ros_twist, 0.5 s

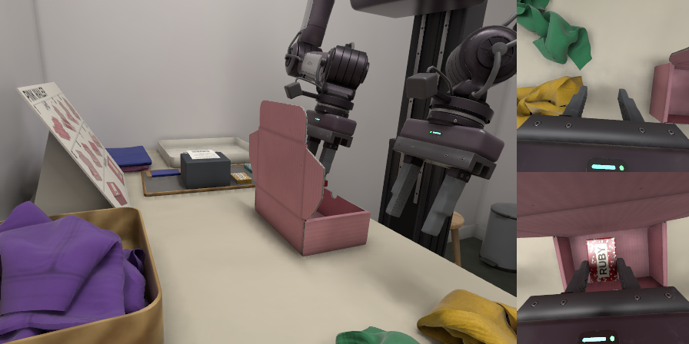R 346 47 114, 24 -6 -97, -21 -98 1, 44. L 378 279 126, 34 -6 -94, -18 -98 0, 50. Base. Camera 768 503 290, -53 -81 -27, -84 54 4

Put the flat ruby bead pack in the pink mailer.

right_twist: {linear: {x: 0.016, y: 0.062, z: -0.148}, angular: {x: 0.01, y: 0.00, z: 0.06}}
right_gripper: {position: 0.041}
left_twist: {linear: {x: 0.000, y: 0.000, z: 0.000}, angular: {x: 0.00, y: 0.00, z: 0.00}}
left_gripper: {position: 0.050}
cmd_vel: {linear: {x: 0.000, y: 0.000}, angular: {z: 0.000}}
